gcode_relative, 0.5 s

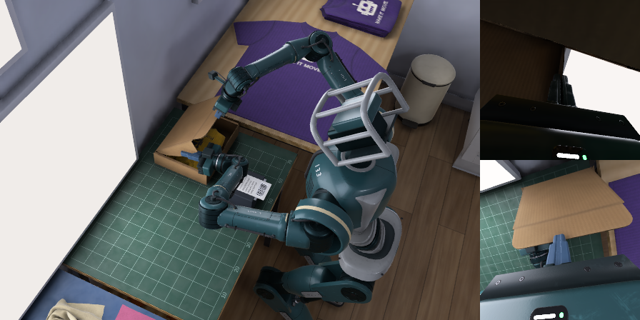R 523 -75 262, 32 0 -95, 1 -100 1, 0. L 598 33 123, 99 9 -11, -10 99 -6, 2. Base. Camera -8 1007 1579, 23 -57 -79, -89 -44 6

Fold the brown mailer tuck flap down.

T1 G91 G1 X-9.8 Y0.7 Z-19.8 A0.3 B-2.6 C0.0 S0.1
T2 G91 G1 X0.6 Y-0.2 Z0.7 A-0.3 B-0.1 C-0.3 S0.0
